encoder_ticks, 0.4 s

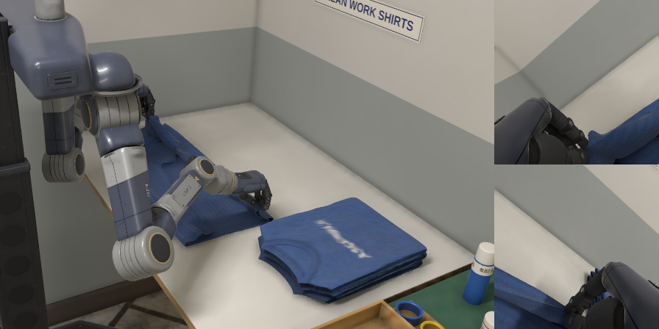R joints 91 42 -122 116 -15 -47 59, 474 -201 862, 42 0 -91, 91 1 42, 0, tips 16 40 125, 22 52 126, 9 52 126, -13 47 122, -28 49 109. L joints 83 -17 -31 131 41 -77 -52, 388 311 925, 43 -1 -90, -90 1 -43, 0, tips 16 -40 125, 23 -53 126, 4 -50 127, -13 -47 121, -28 -48 109. Torso joints 578. Base. Camera -302 -1289 1692, 49 73 -47, 85 -53 7
3085,2522,656,3372,1874,1511,2721,0,16,40,125,22,52,126,9,52,126,-13,47,122,-28,49,109,2994,1851,1691,3534,2511,1172,1457,0,16,-40,125,23,-53,126,4,-50,127,-13,-47,121,-28,-48,109,578,0,0,2048

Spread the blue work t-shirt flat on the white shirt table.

3132,2528,580,3364,1762,1549,2808,0,21,79,103,19,29,115,5,39,119,-13,47,122,-28,50,109,3019,1753,1787,3496,2608,1184,1276,0,21,-80,102,18,-30,115,5,-36,119,-13,-47,121,-28,-48,109,578,0,0,2048
